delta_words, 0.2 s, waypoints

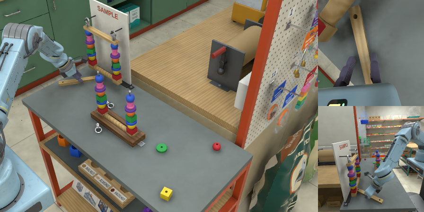R -351 939 1283, 48 87 14, 28 0 -96, 38. Camera 963, 1 65 76, 100 -2 0

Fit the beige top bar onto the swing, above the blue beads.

R right 2 down 6 away 3 tipaway 0 close 38
